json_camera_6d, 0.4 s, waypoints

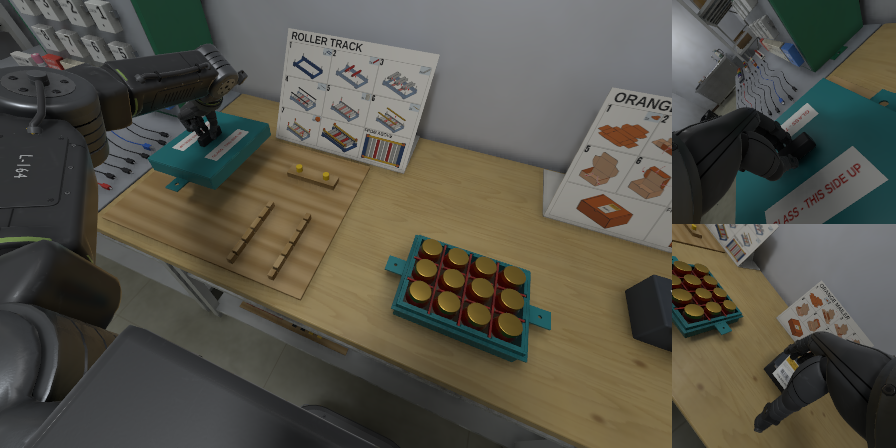R 507 177 294, 0 61 79, 14 -78 61, 81, tips 13 -10 103, 18 89 104, 3 90 105, -11 90 102, -24 88 86. L -313 -221 731, 0 61 79, 90 34 -26, 9, tips 14 -28 104, 21 -49 105, 5 -49 105, -8 -35 47, -18 -35 43. Base. Head 23 52. Camera 585, 0 -61 -79
{"right": {"position": [0.507, 0.177, 0.294], "rotation": [-0.990, -0.110, 0.088, 0.141, -0.783, 0.606], "gripper": 0.081, "thumb": [0.013, -0.010, 0.103], "index": [0.018, 0.089, 0.104], "middle": [0.003, 0.090, 0.105], "ring": [-0.011, 0.090, 0.102], "little": [-0.024, 0.088, 0.086]}, "left": {"position": [-0.313, -0.221, 0.731], "rotation": [0.427, -0.715, 0.554, 0.904, 0.337, -0.263], "gripper": 0.009, "thumb": [0.014, -0.028, 0.104], "index": [0.021, -0.049, 0.105], "middle": [0.005, -0.049, 0.105], "ring": [-0.008, -0.035, 0.047], "little": [-0.018, -0.035, 0.043]}, "base": [0.000, 0.000, 0.000], "head": [0.399, 0.909]}

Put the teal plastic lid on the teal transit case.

{"right": {"position": [0.507, 0.178, 0.294], "rotation": [-0.990, -0.111, 0.087, 0.141, -0.783, 0.605], "gripper": 0.081, "thumb": [0.013, -0.010, 0.103], "index": [0.018, 0.089, 0.104], "middle": [0.003, 0.090, 0.105], "ring": [-0.011, 0.090, 0.102], "little": [-0.024, 0.088, 0.086]}, "left": {"position": [-0.201, -0.183, 0.701], "rotation": [0.781, -0.501, 0.372, 0.624, 0.620, -0.475], "gripper": 0.000, "thumb": [0.021, -0.075, 0.067], "index": [0.014, -0.021, 0.089], "middle": [0.003, -0.022, 0.085], "ring": [-0.008, -0.035, 0.048], "little": [-0.018, -0.035, 0.043]}, "base": [0.000, 0.000, 0.000], "head": [0.399, 0.909]}
